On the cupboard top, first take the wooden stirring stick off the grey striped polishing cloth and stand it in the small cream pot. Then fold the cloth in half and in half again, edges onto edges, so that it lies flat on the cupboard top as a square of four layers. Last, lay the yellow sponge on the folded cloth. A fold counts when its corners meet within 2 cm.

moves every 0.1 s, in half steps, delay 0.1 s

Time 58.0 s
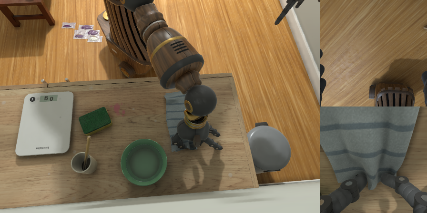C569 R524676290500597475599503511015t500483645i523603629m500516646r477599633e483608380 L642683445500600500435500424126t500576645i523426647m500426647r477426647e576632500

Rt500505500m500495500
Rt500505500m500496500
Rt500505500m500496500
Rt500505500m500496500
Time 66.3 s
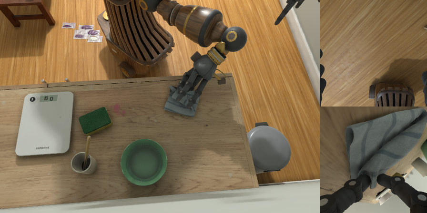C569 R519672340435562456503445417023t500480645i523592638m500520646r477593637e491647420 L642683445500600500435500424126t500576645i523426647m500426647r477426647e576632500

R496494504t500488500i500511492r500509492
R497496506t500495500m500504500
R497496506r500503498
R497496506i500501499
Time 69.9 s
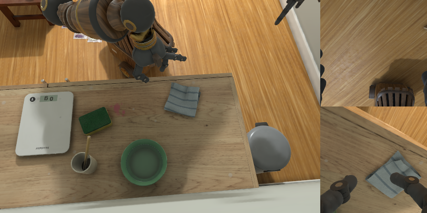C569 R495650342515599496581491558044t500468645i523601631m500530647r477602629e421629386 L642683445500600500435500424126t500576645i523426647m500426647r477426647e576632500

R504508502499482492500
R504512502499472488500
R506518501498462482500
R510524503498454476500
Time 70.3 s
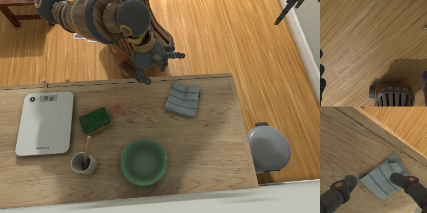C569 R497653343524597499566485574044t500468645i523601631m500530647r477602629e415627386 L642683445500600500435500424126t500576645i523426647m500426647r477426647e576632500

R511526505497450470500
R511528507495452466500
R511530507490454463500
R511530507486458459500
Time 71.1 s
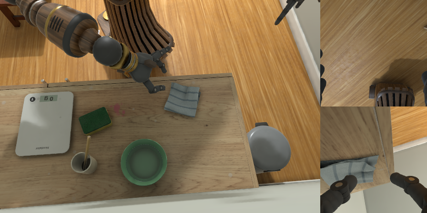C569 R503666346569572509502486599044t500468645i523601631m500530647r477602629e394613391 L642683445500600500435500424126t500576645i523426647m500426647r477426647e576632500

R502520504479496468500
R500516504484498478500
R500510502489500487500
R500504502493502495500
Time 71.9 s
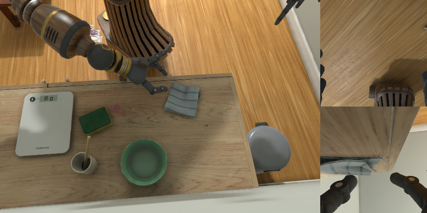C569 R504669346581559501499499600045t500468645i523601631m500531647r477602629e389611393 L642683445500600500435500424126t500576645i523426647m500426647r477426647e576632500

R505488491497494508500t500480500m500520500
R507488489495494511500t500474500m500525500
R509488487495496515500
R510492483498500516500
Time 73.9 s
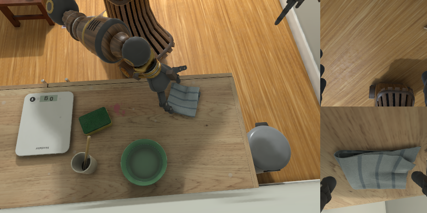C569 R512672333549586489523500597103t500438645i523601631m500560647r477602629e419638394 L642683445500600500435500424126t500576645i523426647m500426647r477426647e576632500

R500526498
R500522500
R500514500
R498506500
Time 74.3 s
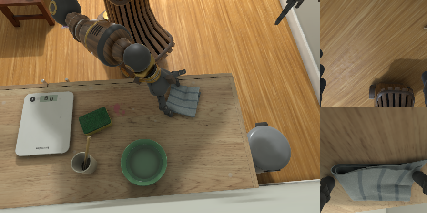C569 R513676333549586489523500597105t500438645i523601631m500560647r477602629e420640395 L642683445500600500435500424126t500576645i523426647m500426647r477426647e576632500

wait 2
Rt500509500
Rt500516502
hold
R500504502t500512501
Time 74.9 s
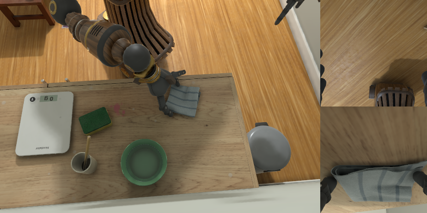C569 R512676333549586488523500597099t500444646i523601631m500561647r477602629e420640395 L642683445500600500435500424126t500576645i523426647m500426647r477426647e576632500

hold
hold
hold
hold
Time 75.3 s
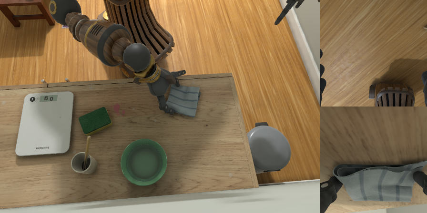C569 R512676333549586488523501597093t500450646i523601631m500561647r477602629e420640396 L642683445500600500435500424126t500576645i523426647m500426647r477426647e576632500

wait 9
R500502502500500502500
R500502502496500502500
R500502502t500504500
hold
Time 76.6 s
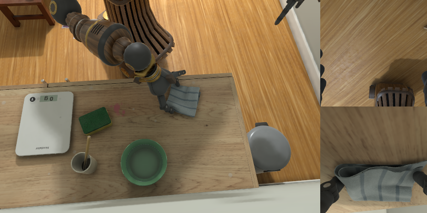C569 R513676333549586486523503597090t500453646i523601631m500560646r477602629e420640396 L642683445500600500435500424126t500576645i523426647m500426647r477426647e576632500

hold
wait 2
Rt500511499
Rt500514499
hold
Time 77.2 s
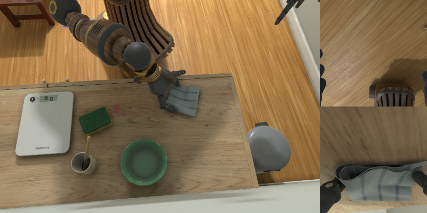C569 R513676333549586487523502597084t500459646i523601630m500560647r477602629e420640396 L642683445500600500435500424126t500576645i523426647m500426647r477426647e576632500

hold
hold
hold
hold
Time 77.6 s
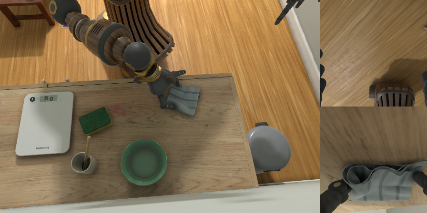C569 R513676333549586487523502597075t500468645i523601630m500560647r477602629e420640396 L642683445500600500435500424126t500576645i523426647m500426647r477426647e576632500

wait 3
Rt500480500
Rt500476499
Rt500478499
Rt500484499
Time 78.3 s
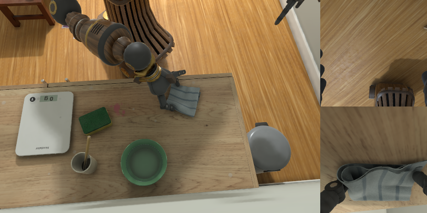C569 R513676333549586487523502597090t500452646i523601630m500560647r477602629e420640396 L642683445500600500435500424126t500576645i523426647m500426647r477426647e576632500

Rt500489500
Rt500491500
Rt500493500
Rt500496500
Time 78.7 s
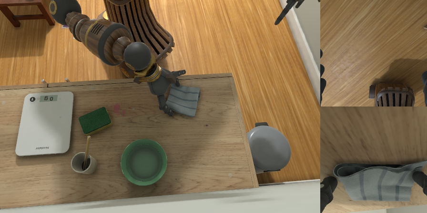C569 R513676333549586487523502597103t500439645i523601630m500560647r477602629e420640396 L642683445500600500435500424126t500576645i523426647m500426647r477426647e576632500

hold
hold
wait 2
R500498500
R500492500
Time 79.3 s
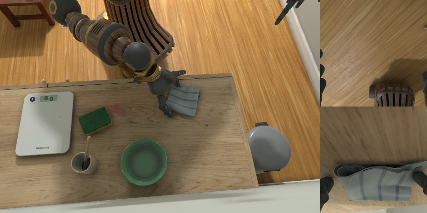C569 R513676333549586487523502597107t500436645i523601630m500560647r477602629e420640396 L642683445500600500435500424126t500576645i523426647m500426647r477426647e576632500

R500482500
R500474500
R500468502
R500468502
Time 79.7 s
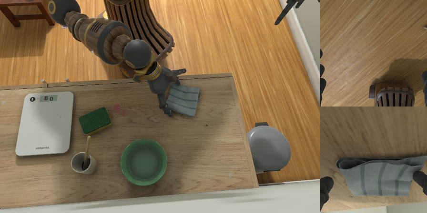C569 R513672333548586486523503597107t500436645i523601630m500561647r477602629e419639394 L642683445500600500435500424126t500576645i523426647m500426647r477426647e576632500

R498480500
R498492500
R500498500
hold
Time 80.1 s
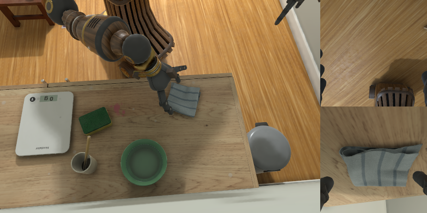C569 R512669333548587486523503597107t500436645i523601630m500561647r477602629e419637393 L642683445500600500435500424126t500576645i523426647m500426647r477426647e576632500

hold
hold
R486484497t500509500i500501499m500492500
R467472493498498504500t500513500m500488500
R442472482493488515500m500489500
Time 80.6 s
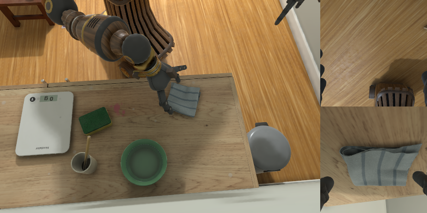C569 R510666332548587486523503597099t500439645i523601631m500557647r477602629e415634391 L642683444500600500435500424126t500576645i523426647m500426647r477426647e576632500

R419478470490476525500t500508500m500495500
R400486466491466533500t500501500m500499500
R392494469492458539500t500502501i500501499m500487500r500498502
R387494471496454543500t500498499i500502498m500499500r500501500
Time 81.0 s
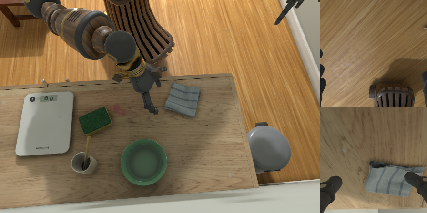C569 R491663326532594488501512599084t500447646i523601631m500549647r477602629e407621387 L642683445500600500435500424126t500576645i523426647m500426647r477426647e576632500

R383492472500456542500t500503499m500501500
R382490466502462536500i500503497
R385490459505470530500
R397490456504480524500
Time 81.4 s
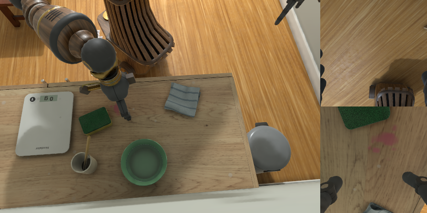C569 R466661319507600494467508594080t500449645i523600631m500547647r477602630e402611384 L642683445500600500435500424126t500576645i523426647m500426647r477426647e576632500

R413490458502490518500i500504497
R436492466
R458494478499500506500i500502498
R479496488
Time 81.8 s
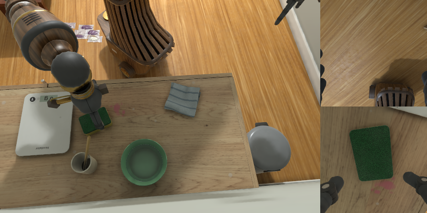C569 R448659311497600496460502592080t500450645i523603629m500548647r477602630e400607383 L642683445500600500435500424126t500576645i523426647m500426647r477426647e576632500

hold
hold
hold
R498516504502502500500
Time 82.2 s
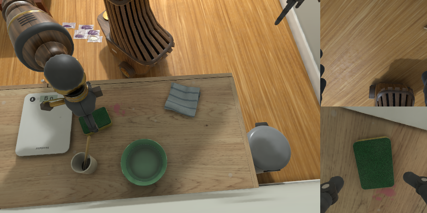C569 R447659310496600496460502592080t500450645i523603629m500548647r477602630e401607383 L642683445500600500435500424126t500576645i523426647m500426647r477426647e576632500

R497536506504502500500
R497550506504502498500
R499554506502502498500
R499550506502502500500
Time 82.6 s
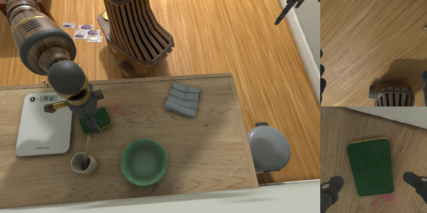C569 R446668311497600499462500592080t500450645i523603629m500548647r477602630e402612384 L642683444500600500435500424126t500576645i523426647m500426647r477426647e576632500

R498536502
R500518502
R500504500
hold
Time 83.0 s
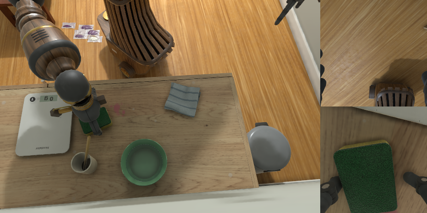C569 R446674312497600499462499593080t500450645i523603629m500548647r477602630e403615385 L642683444500600500435500424126t500576645i523426647m500426647r477426647e576632500

hold
Rt500504500m500496500
Rt500512500m500488500
Rm500488500
Rt500509500m500488500
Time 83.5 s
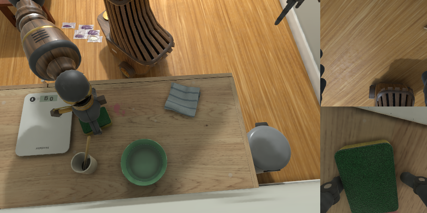C569 R446674311497600499462499593064t500458645i523603629m500539647r477602630e403615385 L642683445500600500435500424126t500576645i523426647m500426647r477426647e576632500

Rt500510500m500495500
Rt500504500m500495500
Rt500505500m500495500
Rt500505500
Rm500495500
Rt500505500
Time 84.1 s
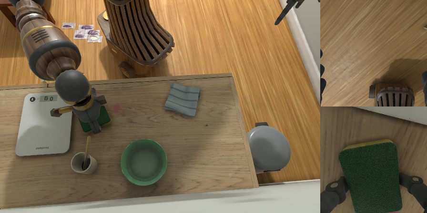C569 R446674311497600499462499593054t500464645i523603629m500535647r477602630e403615385 L642683445500600500435500424126t500576645i523426647m500426647r477426647e576632500

Rt500503499i500499501m500493498r500500499
Rt500506499i500494505m500489498r500497503
Rr500494505
Rt500506499i500494505r500494504
Rt500507499i500494505m500491498r500495504
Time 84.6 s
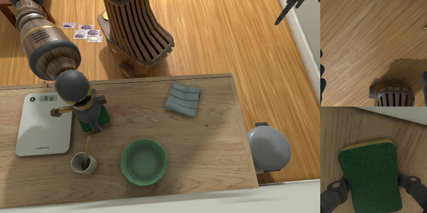C569 R446674311497600499462499593048t500465645i523598633m500531647r477597634e403615385 L642683445500600500435500424126t500576645i523426647m500426647r477426647e576632500

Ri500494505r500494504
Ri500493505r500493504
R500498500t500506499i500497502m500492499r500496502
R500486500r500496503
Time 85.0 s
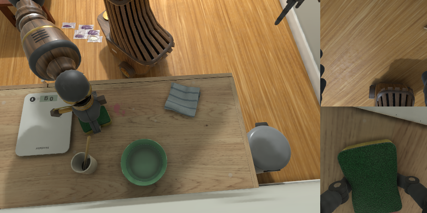C569 R446674311497600499462499593045t500467645i523591639m500530646r477589640e403615385 L642683445500600500435500424126t500576645i523426647m500426647r477426647e576632500

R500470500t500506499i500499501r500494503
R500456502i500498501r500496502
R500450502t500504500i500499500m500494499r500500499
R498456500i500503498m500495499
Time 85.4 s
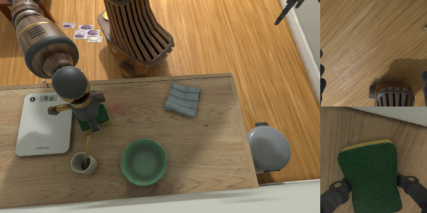C569 R446667312497600499462500593044t500468645i523589640m500529646r477584642e401610384 L642683445500600500435500424126t500576645i523426647m500426647r477426647e576632500

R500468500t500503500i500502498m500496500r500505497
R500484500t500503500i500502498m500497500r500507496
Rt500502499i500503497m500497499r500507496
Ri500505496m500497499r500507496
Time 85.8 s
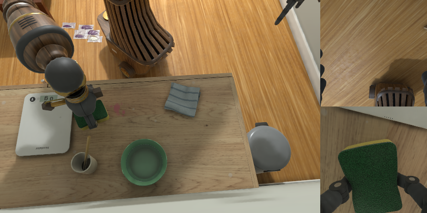C569 R446662311497600499462500593047t500467645i523591638m500531647r477590638e400607383 L642683445500600500435500424126t500576645i523426647m500426647r477426647e576632500

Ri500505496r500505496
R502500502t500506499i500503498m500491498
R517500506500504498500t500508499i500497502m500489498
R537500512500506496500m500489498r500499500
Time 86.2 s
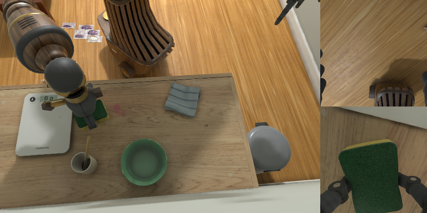C569 R447662312497600499463500593047t500466645i523596634m500531647r477594637e401608383 L642683445500600500435500424126t500576645i523426647m500426647r477426647e576632500

R562500518497510494500i500494504
R585500526497516492500t500505499i500495503m500492498r500501499
R600500530497520492500t500504499m500494499r500503497
R610500535499522490500t500503499m500495499r500506496
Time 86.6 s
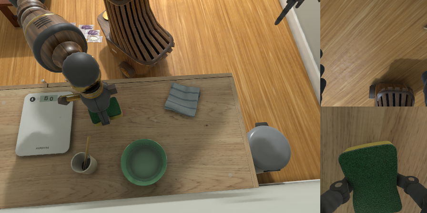C569 R462662316501600498472502596044t500468645i523590638m500529646r477589640e410618383 L642683445500600500435500424126t500576645i523426647m500426647r477426647e576632500

R614498537499524488500t500502500i500502499m500496500r500507495
R612496539497526488500i500504498m500497500r500508494
R613494541499526488500t500502500i500506497r500506495
R613494541499528486500i500505497m500496499r500505496
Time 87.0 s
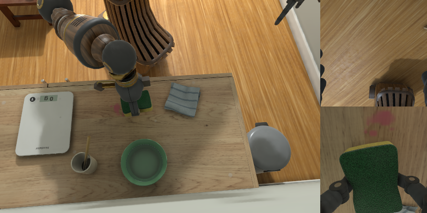C569 R487662324509599495491506599047t500467645i523592637m500531647r477594636e427631385 L642683444500600500435500424126t500576645i523426647m500426647r477426647e576632500

R611492541501530486500i500504497m500496499r500505496
R607494544501530488500m500495499
R599502540503530492500t500505499i500501500m500492498r500502498
R584514534504526498500t500507499i500496503m500489498r500499501
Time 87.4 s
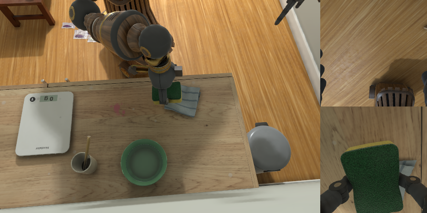C569 R511660333517598493514505599048t500466645i523597634m500532647r477599633e446640391 L642683445500600500435500424126t500576645i523426647m500426647r477426647e576632500

R550534521505514506500i500493505m500489498r500496503
R519550508505504512500r500494504
R502544502503502510500t500505499i500495503m500493499r500496503
R498532500501500506500t500504499m500495499r500496502
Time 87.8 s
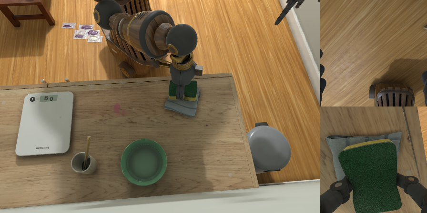C569 R521668337511599495523502597044t500468645i523591638m500529647r477594636e457644395 L642683445500600500435500424126t500576645i523426647m500426647r477426647e576632500

R498516500500500502500t500503499i500501500m500496499
R498504500i500504498m500496499r500499500
Rt500502499i500505497m500496499r500503498
Ri500506495r500505497
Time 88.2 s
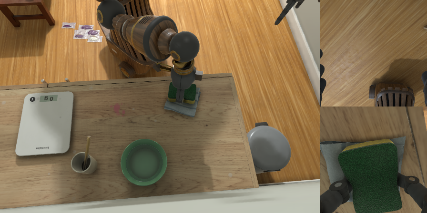C569 R520672337510599495524503597046t500467645i523593638m500531647r477591637e457644396 L642683445500600500435500424126t500576645i523426647m500426647r477426647e576632500

Rt500503500m500496500r500505497
Rt500499500m500500499r500504497
Rt500492500i500504496m500507500r500505496
Rt500488500m500512500r500506495
Rt500489500m500511500
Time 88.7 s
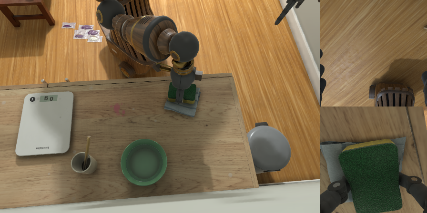C569 R520672337510599495523503597057t500462645i523594636m500537647r477599632e457644396 L642683445500600500435500424126t500576645i523426647m500426647r477426647e576632500

Rt500491499i500505496m500508499
Rt500496500m500503500
Rt500499500
Ri500504497m500499500
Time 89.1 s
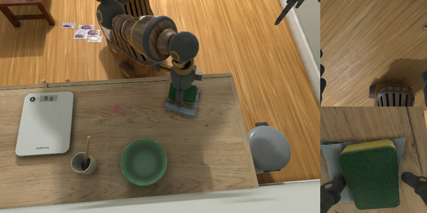C569 R520672337510599495523503597075t500453645i523596635m500546647r477602629e457644396 L642683445500600500435500424126t500576645i523426647m500426647r477426647e576632500

Ri500504497
Ri500504497
Ri500504496
Ri500503497
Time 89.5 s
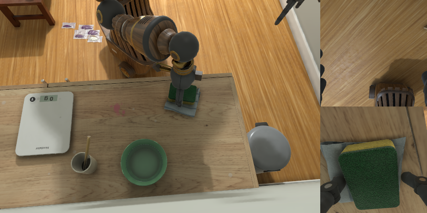C569 R520672337510599495523503597074t500453645i523600632m500545647r477602629e457644396 L642683445500600500435500424126t500576645i523426647m500426647r477426647e576632500

R500496500
R500480500500500496500
R498460502497500490500
R497438506494500484500
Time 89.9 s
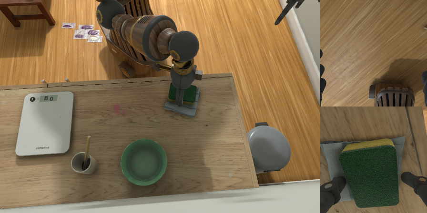C569 R520669337512599495523503597074t500453645i523602629m500545647r477602629e456644395 L642683445500600500435500424126t500576645i523426647m500426647r477426647e576632500

R496420517494498480500
R494410537496498478500
R493410555498496478500
R492418561500494480500
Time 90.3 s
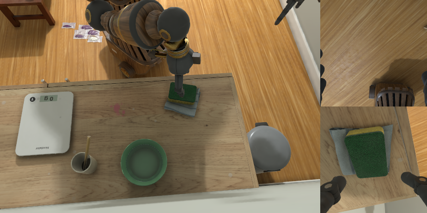C569 R520651342526596490523503597074t500453645i523602629m500545647r477602629e444641391 L642683445500600500435500424126t500576645i523426647m500426647r477426647e576632500

R492430557500494484500
R494450545501496490500
R497468528501498494500
R499484514
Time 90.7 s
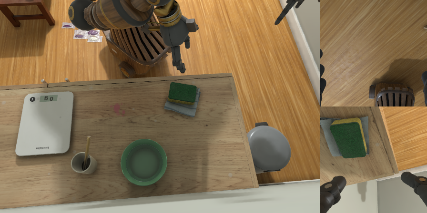C569 R518638353536593491520502598074t500453645i523603629m500545647r477602629e437637388 L642683445500600500435500424126t500576645i523426647m500426647r477426647e576632500

hold
hold
hold
hold
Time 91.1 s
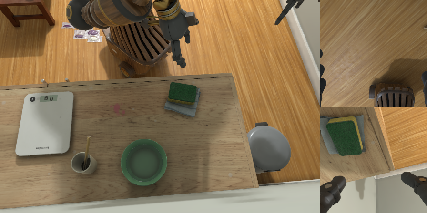C569 R518637354537593491520501598074t500453645i523603629m500545647r477602629e437637388 L642683445500600500435500424126t500576645i523426647m500426647r477426647e576632500

hold
hold
hold
hold
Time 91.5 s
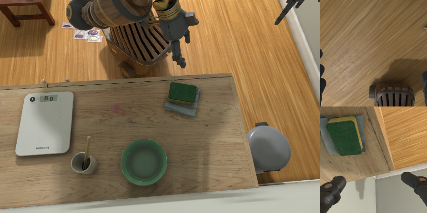C569 R518637354537593491520501598074t500453645i523603629m500545647r477602629e437637388 L642683445500600500435500424126t500576645i523426647m500426647r477426647e576632500

hold
hold
hold
hold
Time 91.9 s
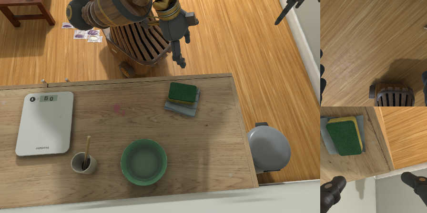C569 R518637354537593491520501598074t500453645i523603629m500545647r477602629e437637388 L642683445500600500435500424126t500576645i523426647m500426647r477426647e576632500

done
